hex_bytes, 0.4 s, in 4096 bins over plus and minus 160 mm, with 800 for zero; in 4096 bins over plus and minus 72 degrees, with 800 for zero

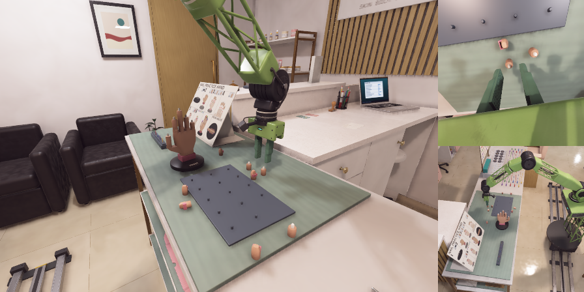R 139 295 599, -2 100 0, -59 -1 81, 33. Base. Camera 362, -1 37 93, 100 3 0

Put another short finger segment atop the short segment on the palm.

7E87D886D8077F87FEAF0800800800
